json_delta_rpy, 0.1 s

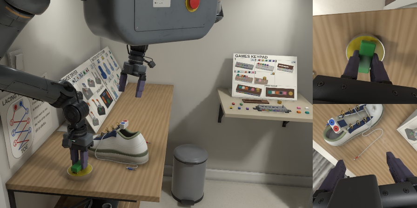R 375 -194 239, -4 26 -97, 99 16 0, 94. L 269 100 46, 0 0 -100, 86 52 0, 27. Base. Camera -614 481 648, 72 -60 -36, -63 -78 3

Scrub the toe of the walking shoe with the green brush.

{"left": {"grip": 0.00}}
